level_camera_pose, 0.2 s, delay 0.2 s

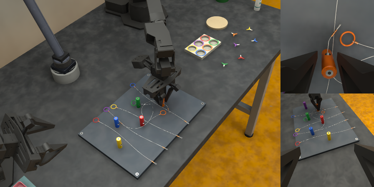R -247 626 465, 65 58 49, 57 6 -82, 66. L 18 798 722, -5 100 -4, -64 -7 -77, 24. Camera 819, -5 72 69, 100 7 0
R438657366565558549557506418066 L504699430495600496436493423024

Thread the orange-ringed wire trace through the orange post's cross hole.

L507700428474596503436485425024
